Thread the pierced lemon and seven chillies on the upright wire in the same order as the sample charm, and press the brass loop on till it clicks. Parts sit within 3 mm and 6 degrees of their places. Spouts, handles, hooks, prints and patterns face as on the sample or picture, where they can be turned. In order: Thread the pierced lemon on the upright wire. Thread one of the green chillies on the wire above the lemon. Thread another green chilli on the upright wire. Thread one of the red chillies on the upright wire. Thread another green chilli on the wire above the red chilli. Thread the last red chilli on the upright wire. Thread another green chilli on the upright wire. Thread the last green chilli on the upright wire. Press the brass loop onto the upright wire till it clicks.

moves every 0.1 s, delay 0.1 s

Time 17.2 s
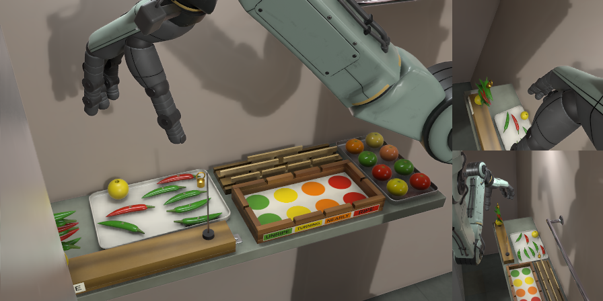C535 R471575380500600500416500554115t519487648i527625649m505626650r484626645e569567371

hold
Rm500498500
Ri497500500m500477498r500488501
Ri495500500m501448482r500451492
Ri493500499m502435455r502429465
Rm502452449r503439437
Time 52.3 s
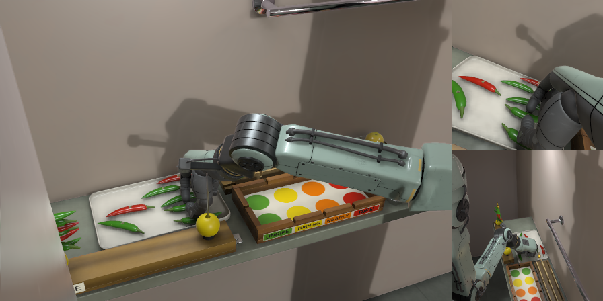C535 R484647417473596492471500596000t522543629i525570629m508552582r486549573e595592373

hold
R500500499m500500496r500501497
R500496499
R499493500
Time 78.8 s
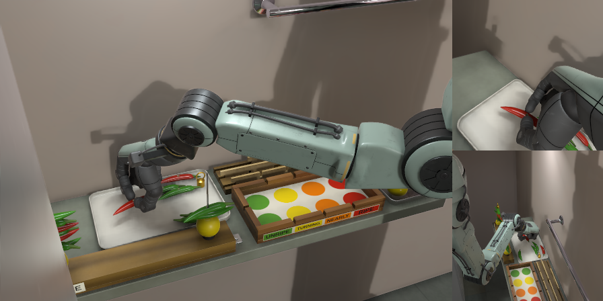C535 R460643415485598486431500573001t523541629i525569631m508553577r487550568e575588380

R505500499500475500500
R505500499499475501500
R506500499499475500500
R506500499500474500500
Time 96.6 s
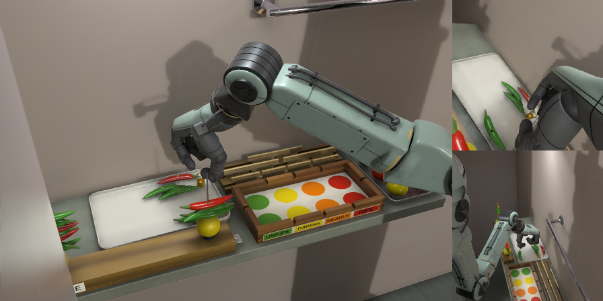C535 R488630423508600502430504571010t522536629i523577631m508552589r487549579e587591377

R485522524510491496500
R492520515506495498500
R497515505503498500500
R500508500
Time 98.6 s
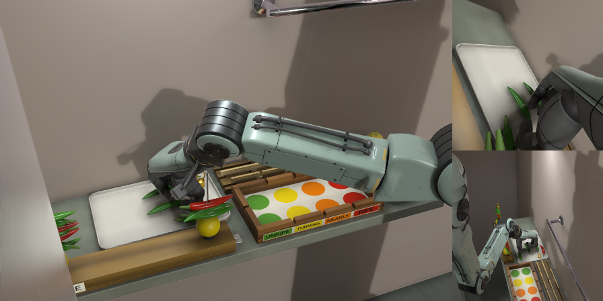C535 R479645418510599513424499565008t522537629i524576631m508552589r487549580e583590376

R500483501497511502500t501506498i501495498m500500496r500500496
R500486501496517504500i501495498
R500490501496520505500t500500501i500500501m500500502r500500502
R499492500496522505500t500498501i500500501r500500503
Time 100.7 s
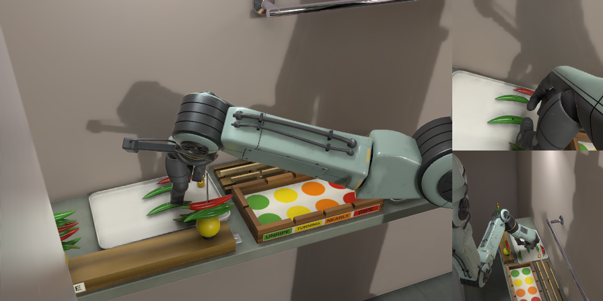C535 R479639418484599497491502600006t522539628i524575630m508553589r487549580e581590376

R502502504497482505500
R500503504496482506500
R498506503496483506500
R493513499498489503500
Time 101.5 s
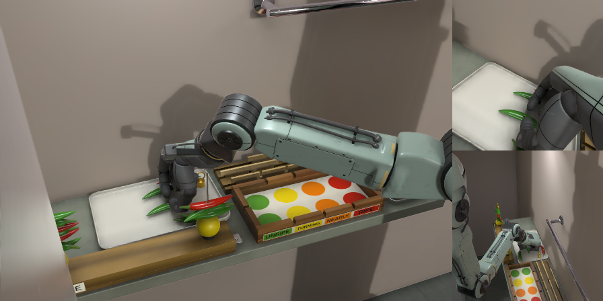C535 R474647418478596483457506590006t522539628i524575630m508553589r487549580e586591377

R501502500
hold
Rt500502500i500499500
Rt500505500i500496500
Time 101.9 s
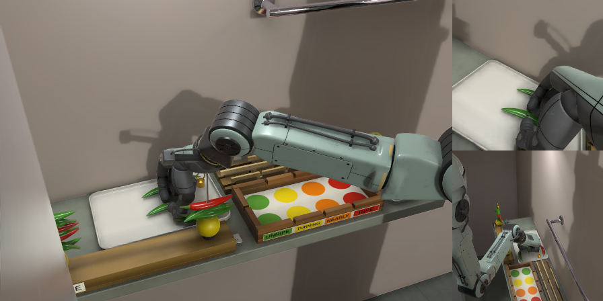C535 R474648418477596483457506590006t522539628i524575630m508553589r487549580e586591377

hold
Ri500496500
Rt500498500i500500501
Rt500500499i500498499r500500499
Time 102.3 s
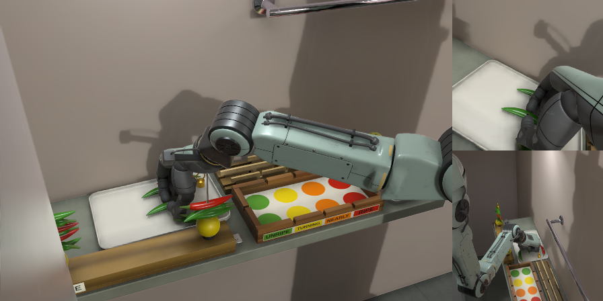C535 R474648418477596483457506590001t522542629i524571631m508553589r487549580e586591377

Rt501502498i501497498m500500497r500500497
Rt501504499i501496498m500500496r500500496
hold
Rt500504499i500496499m500500496r500500497
Rt500505498i500495498m500500496r500500497
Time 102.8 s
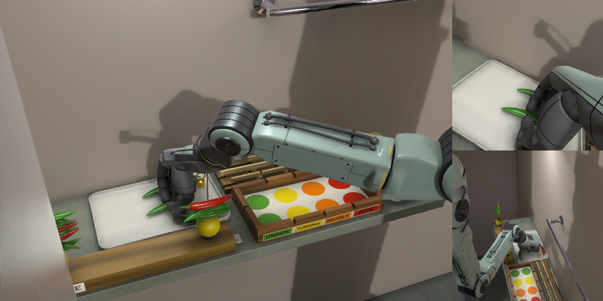C535 R474648418477596483457506590000t522542628i524571630m508553585r487549576e586591377

R500499500r500500497
R500494500t501506497m500500496r500501497
R500485499i501494498m500500496r500501497
R503472496
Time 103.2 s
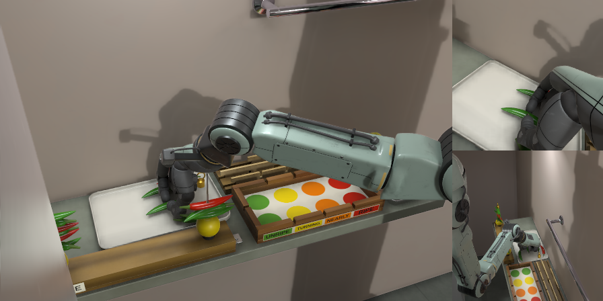C535 R474646418477596483457506590000t522542629i524570630m508553580r487549572e587591377

R507462492500501500500m500500497r500501497
R510456488501502500500
R512454485501503500500t500506497m500501498r500501498
R513454483500503500500
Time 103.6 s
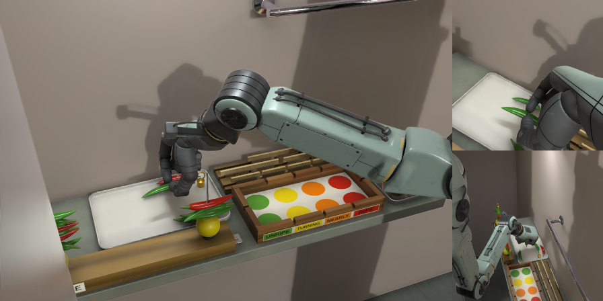C535 R478629414476596485459504591000t523542629i524570631m508553577r487550569e590591375

R514455481500503500500r500501499
R516458479
R518464477500502499500
R521476473
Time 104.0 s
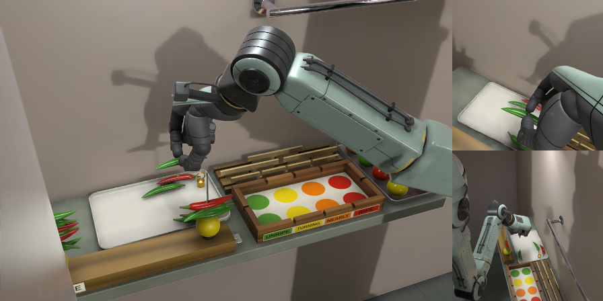C535 R485610405475596487463503593001t522542628i524570631m508554576r487551568e591592374

R523489471499501499500
R519498477
R512501485
R505502493
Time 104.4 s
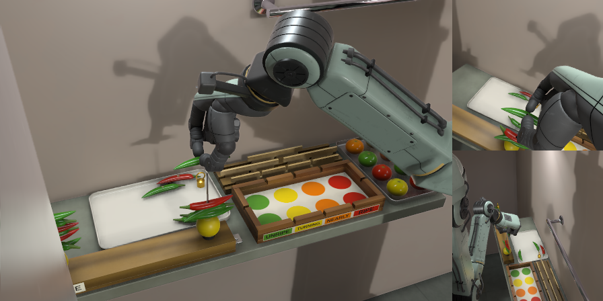C535 R494605395475596487464504593001t522542628i524570631m508554576r487551568e598592372

hold
hold
hold
R501503500500499500500
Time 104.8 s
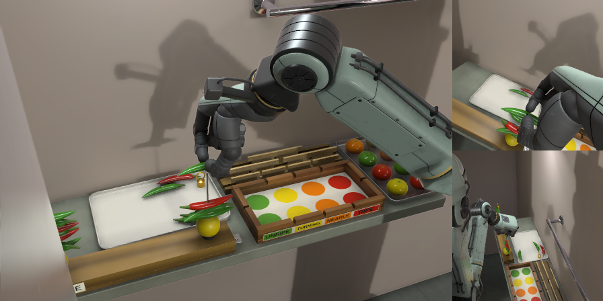C535 R494606394476596487464504593001t522542628i524570631m508554576r487551568e598592372

R502506500500498500500
R502509500
R500513500
R500518500
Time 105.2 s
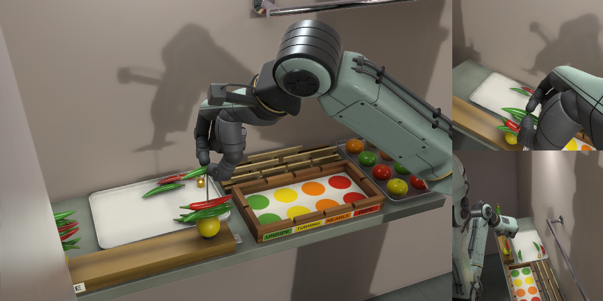C535 R495609394476596486463504593001t522542628i524570631m508554576r487551568e601592372

R500523500
R500528500
R500528500
R501521500
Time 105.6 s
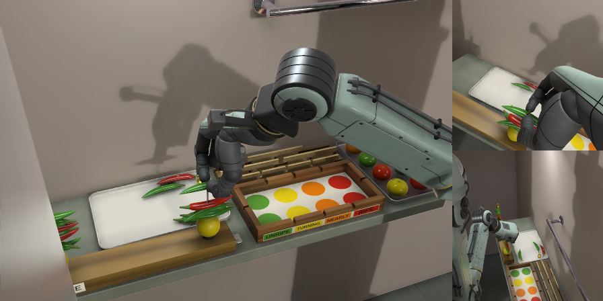C535 R495619394476596486463504593001t522542628i524570631m508554576r487551568e605592372

R501513500
hold
R500502499
hold
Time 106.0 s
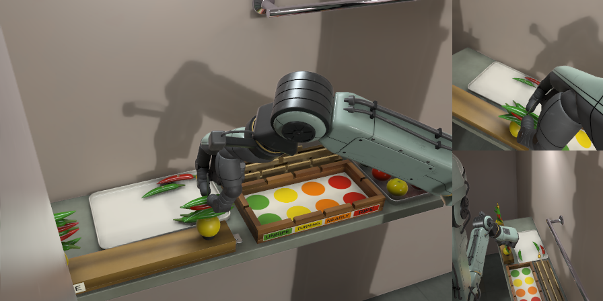C535 R495623394476596486463504593001t522542628i524570631m508554576r487551568e606592372

hold
R500501500t500504498i501496498
R500500500t500501499i500499499
Rt500499500i500501500
hold
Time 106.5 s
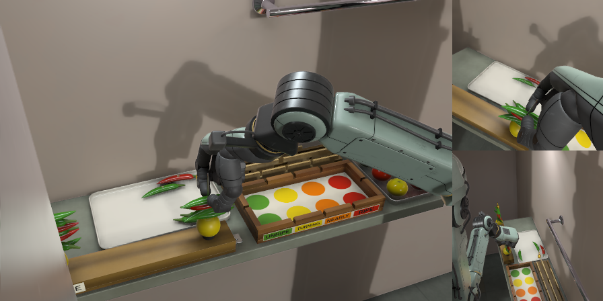C535 R495623394476596486463504593001t522542628i524570630m508554576r487551568e606592372

Rt500499500i500501500
R499498500t500498500i500502500
R499492500t500496500i499504500
R500483500t500495500i499506500m500499504r500499503
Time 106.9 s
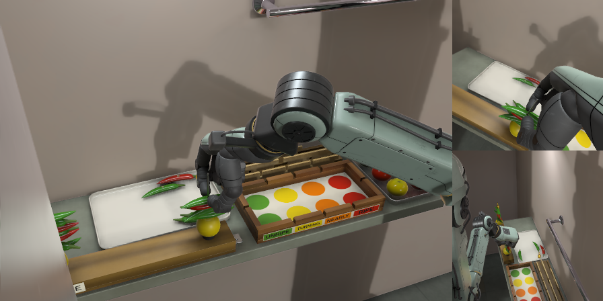C535 R495622394476596486463504593003t522540628i524572630m508554576r487551568e606592372

R500471500m500500507r500498507
R500460500m500500507r500497508
R498458503500503500500m500500507r500498508
R494464508499508501500m500499506r500499505
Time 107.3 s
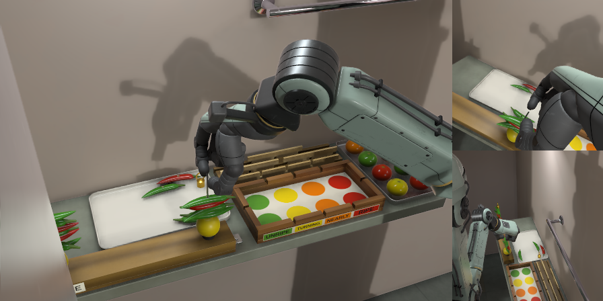C535 R495608394475596486463504593010t522536628i523577630m508554583r487549575e599592372

R491485513499513501500m500499505r500500503
R488506517499516501500r500500502
R487519518499518502500m500500502
R488524518499519502500
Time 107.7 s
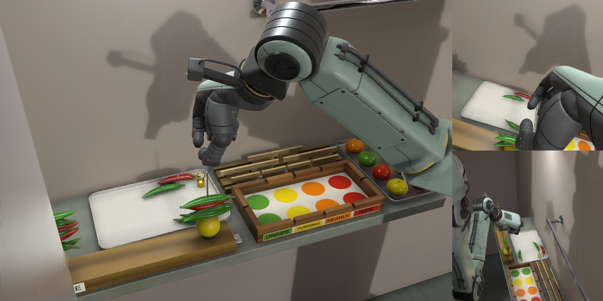C535 R490604400471595490483505598010t522536628i523577630m508552589r487548579e590592373

R488525518499518502500
R488525518499518503500
R487525518500518503500
R487525518500518502500
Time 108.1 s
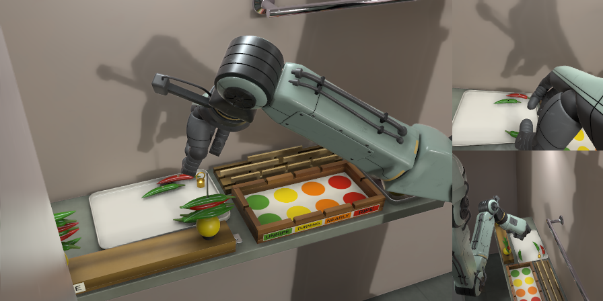C535 R484616409466594497512507599010t522536628i523577630m508552590r487548580e584591373

R487525517500518503500
R488525517500519503500
R488525517500519502500
R487524518500518502500
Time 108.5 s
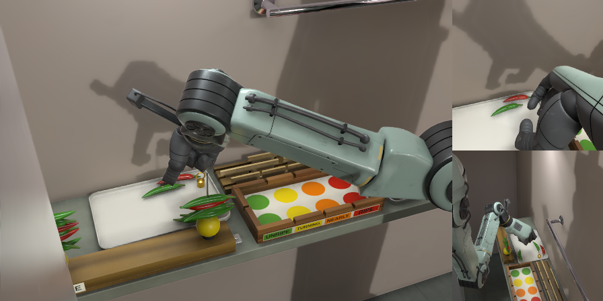C535 R478627417463592507539509592010t522536628i523577630m508552590r487548580e574588375

R488523517500517503500
R489521515501516503500
R492516511501512502500
R495509506500507501500
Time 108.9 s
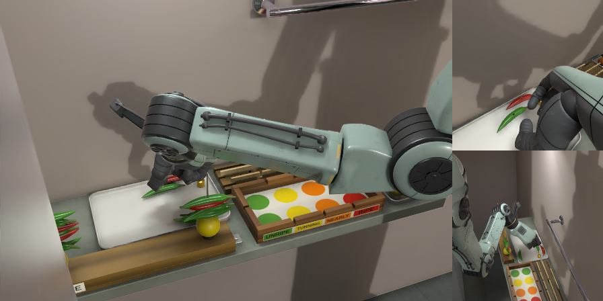C535 R473637425462591518561510579010t522536628i523577630m508552590r487548580e564585377

R498504503500503500500
hold
hold
hold
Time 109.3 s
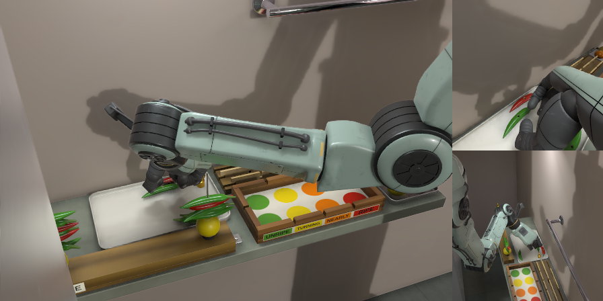C535 R472639426463591519564510576010t522536628i523577630m508552590r487548580e562584377

R496505503
R491510507499500500500
R489513508
R490513507
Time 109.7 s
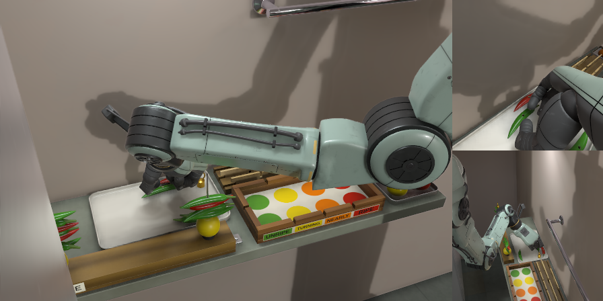C535 R469643428463591519564511576010t522536628i523577630m508552590r487548580e558582379

R494511502
R496508497
R495504489
R491502483i500500501
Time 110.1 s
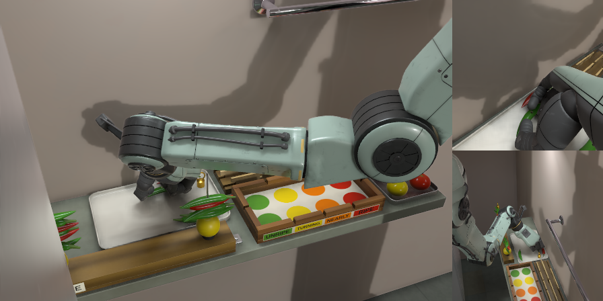C535 R466646427463591519564511576010t522536628i524577630m508552590r487548580e555581378

R489502481
R489502481
R490502481
R489501481i499501502
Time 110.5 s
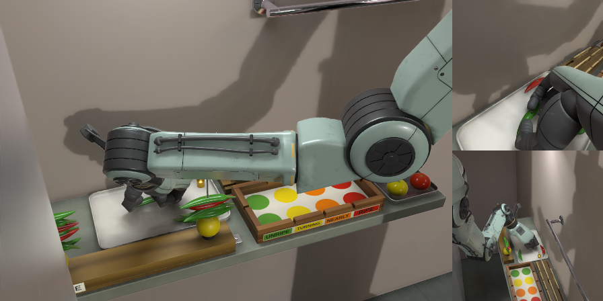C535 R462646419463591519564510576009t522536628i524576630m508552590r487548580e550578376

R489501481
R489502481
R489502481
R489502481
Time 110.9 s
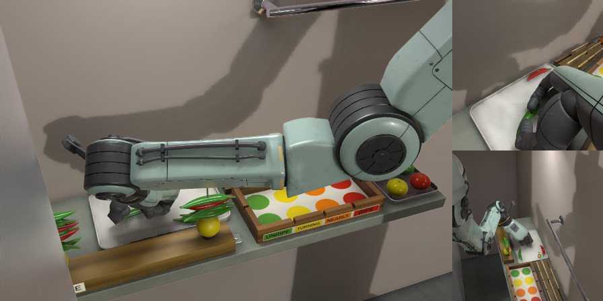C535 R457646411463591519564510576009t522536628i524576630m508552590r487548580e545575373

R489502481i499502502
R490501482
R496491492500501500500
R504481505500503500500
